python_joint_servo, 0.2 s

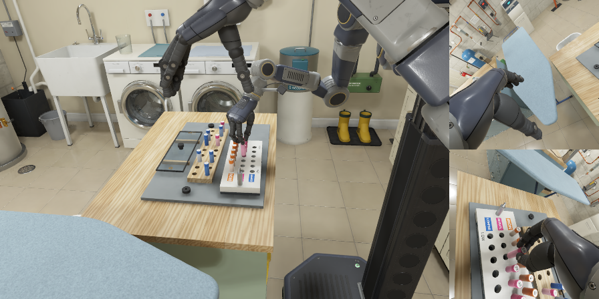R joints 65 20 -82 107 39 -76 -28, 417 -92 130, 0 0 -100, 62 79 1, 8, tips 15 36 124, 24 58 125, 6 59 125, -10 42 56, -22 42 51. L joints 81 90 -48 106 87 -96 23, 419 362 472, 0 0 -100, -100 0 0, 96, tips 15 12 123, 21 -106 124, 4 -106 125, -13 -107 122, -28 -104 102. Torso joints 684. Base. Camera 321 816 627, 15 -85 -50, -99 -15 -5
right.servo_j([1.132, 0.351, -1.424, 1.871, 0.672, -1.322, -0.486])
right.gripper.move(0.008)
right.move_thumb(0.015, 0.036, 0.124)
right.move_index(0.024, 0.058, 0.125)
right.move_middle(0.006, 0.059, 0.125)
right.move_ring(-0.010, 0.042, 0.056)
right.move_little(-0.022, 0.042, 0.051)
left.servo_j([1.419, 1.575, -0.846, 1.847, 1.511, -1.677, 0.394])
left.gripper.move(0.096)
left.move_thumb(0.015, 0.012, 0.123)
left.move_index(0.021, -0.106, 0.124)
left.move_middle(0.004, -0.106, 0.125)
left.move_ring(-0.013, -0.107, 0.122)
left.move_little(-0.028, -0.104, 0.102)
torso.move(0.684)
base.move(0.000, 0.000, 0.000)

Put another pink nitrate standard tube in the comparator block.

right.servo_j([1.182, 0.314, -1.467, 1.840, 0.650, -1.292, -0.529])
right.gripper.move(0.000)
right.move_thumb(0.016, 0.046, 0.120)
right.move_index(0.023, 0.052, 0.123)
right.move_middle(0.006, 0.054, 0.123)
right.move_ring(-0.010, 0.043, 0.056)
left.servo_j([1.419, 1.576, -0.845, 1.847, 1.512, -1.677, 0.395])
